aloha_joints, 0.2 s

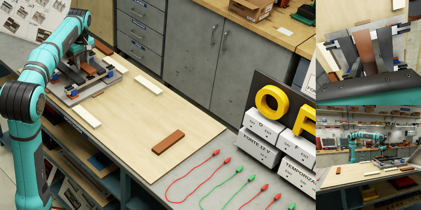R joints -40 2 96 0 83 -54, 531 394 982, 0 -1 -100, -100 -8 0, 37. Camera -250 -962 2119, 51 55 -66, 77 -64 5
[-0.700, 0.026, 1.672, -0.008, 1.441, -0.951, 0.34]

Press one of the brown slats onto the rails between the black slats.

[-0.706, 0.030, 1.670, -0.004, 1.437, -0.945, 0.00]
